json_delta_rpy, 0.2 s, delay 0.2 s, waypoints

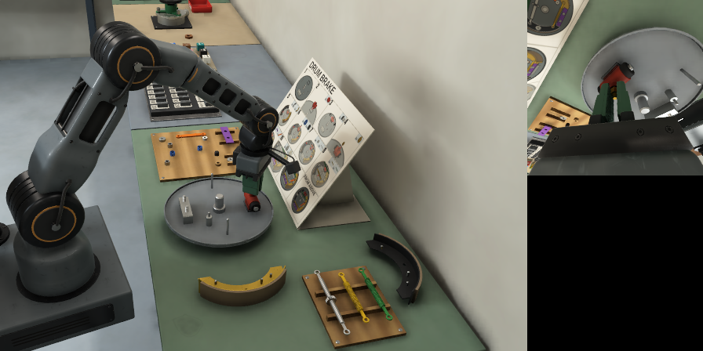R 513 58 83, -1 0 -100, -73 -68 1, 10. Base. Camera 35 -845 807, 41 72 -56, 89 -45 7

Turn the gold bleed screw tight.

{"arm": {"position": {"x": 2.1, "y": -1.2, "z": 0.1}, "rotation": {"roll": -0.3, "pitch": -0.6, "yaw": -43.2}, "grip": 0.00}, "base": {"forward": 0.1, "left": 0.0, "turn_left": -0.1}}
